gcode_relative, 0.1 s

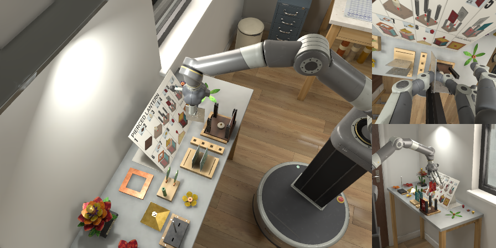R 404 -608 1117, -9 -6 -99, -83 -54 11, 0, tips 0 -9 175, 30 94 176, 0 9 177, -30 106 172. Base. Camera 937 -63 2154, -36 -41 -84, -72 69 -3

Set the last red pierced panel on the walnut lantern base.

G91 G1 X-7.4 Y0.1 Z0.2 A0.1 B0.0 C5.7 S0.0
